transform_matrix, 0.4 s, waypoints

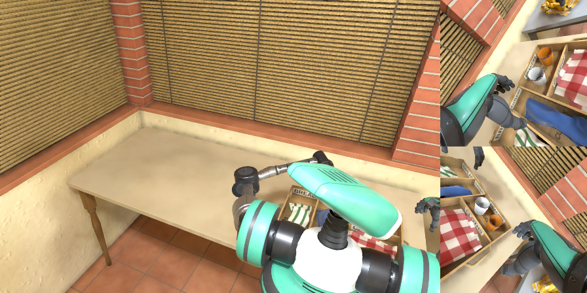R 540 -320 1017, 0 1 -100, 91 42 1, 80, tips 15 -1 125, 22 95 126, 4 94 126, -12 95 121, -27 92 108. L 596 33 994, 0 0 -100, -81 59 0, 80, tips 15 0 125, 21 -94 126, 4 -94 125, -12 -95 121, -27 -92 108. Base. Camera -586 18 1915, 75 38 -54, 44 -90 -1
right matrix: -0.425 0.905 0.005 0.540 0.905 0.425 0.006 -0.320 0.003 0.007 -1.000 1.017; gripper: 0.080; thumb: 0.015 -0.001 0.125; index: 0.022 0.095 0.126; middle: 0.004 0.094 0.126; ring: -0.012 0.095 0.121; little: -0.027 0.092 0.108
left matrix: -0.586 -0.810 -0.002 0.596 -0.810 0.586 -0.005 0.033 0.005 -0.001 -1.000 0.994; gripper: 0.080; thumb: 0.015 0.000 0.125; index: 0.021 -0.094 0.126; middle: 0.004 -0.094 0.125; ring: -0.012 -0.095 0.121; little: -0.027 -0.092 0.108
base: 0.000 0.000 0.000

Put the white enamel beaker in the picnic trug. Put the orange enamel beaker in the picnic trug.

right matrix: -0.425 0.905 0.005 0.540 0.905 0.425 0.005 -0.320 0.003 0.007 -1.000 1.017; gripper: 0.081; index: 0.021 0.095 0.126; middle: 0.004 0.093 0.126; little: -0.027 0.096 0.107
left matrix: -0.663 -0.749 -0.002 0.560 -0.749 0.663 -0.006 0.150 0.006 -0.003 -1.000 1.038; thumb: 0.015 0.001 0.125; ring: -0.012 -0.094 0.121; little: -0.028 -0.095 0.106
